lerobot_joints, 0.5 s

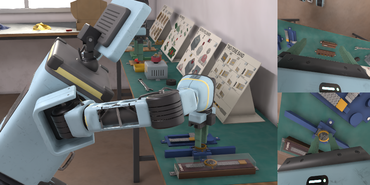R joints 145 36 -104 98 -75 85 -76, 545 -178 53, 0 0 -100, 71 71 0, 32. L joints 163 48 -78 111 131 -115 76, 371 222 287, 0 0 -100, 0 100 0, 110. Torso joints 257. Base. Camera 145 -1510 693, 12 94 -31, 99 -13 0
{"right_j1.pos": 144.9, "right_j2.pos": 36.3, "right_j3.pos": -104.2, "right_j4.pos": 97.6, "right_j5.pos": -75.1, "right_j6.pos": 85.3, "right_j7.pos": -76.1, "right_grip.pos": 29, "left_j1.pos": 163.1, "left_j2.pos": 47.5, "left_j3.pos": -77.5, "left_j4.pos": 110.6, "left_j5.pos": 131.0, "left_j6.pos": -115.0, "left_j7.pos": 75.6, "left_grip.pos": 100, "t1.pos": 257.3, "forward.pos": 0.0, "left.pos": 0.0, "turn_left.pos": 0.0}

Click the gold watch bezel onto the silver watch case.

{"right_j1.pos": 143.4, "right_j2.pos": 36.4, "right_j3.pos": -104.7, "right_j4.pos": 98.0, "right_j5.pos": -76.4, "right_j6.pos": 84.0, "right_j7.pos": -75.8, "right_grip.pos": 29, "left_j1.pos": 163.0, "left_j2.pos": 47.4, "left_j3.pos": -77.6, "left_j4.pos": 110.5, "left_j5.pos": 130.9, "left_j6.pos": -115.1, "left_j7.pos": 75.5, "left_grip.pos": 100, "t1.pos": 257.2, "forward.pos": 0.0, "left.pos": 0.0, "turn_left.pos": 0.0}
